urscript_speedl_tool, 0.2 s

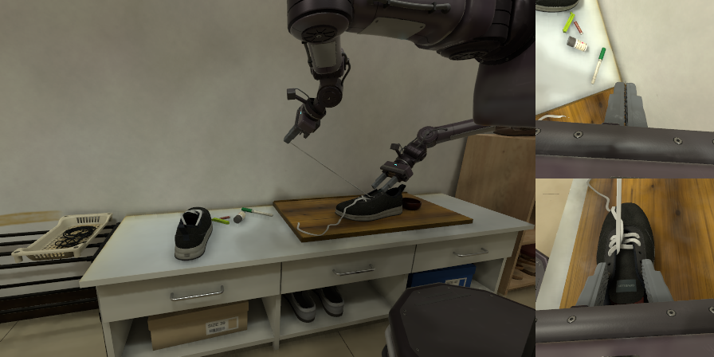R 447 276 963, -73 63 -28, -36 0 93, 40. L 69 83 851, -49 67 56, 16 -56 82, 1. Base. Camera 808, 1 25 97, 100 -2 0

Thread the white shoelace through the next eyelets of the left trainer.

speedl(in_tool([0.000, 0.000, 0.000, 0.00, 0.00, 0.00]), a=5) # right
rq_move(162) # right
speedl(in_tool([0.000, 0.000, 0.000, 0.00, 0.00, 0.00]), a=5) # left
rq_move(255) # left
set_base([0.000, 0.000, 0.00])
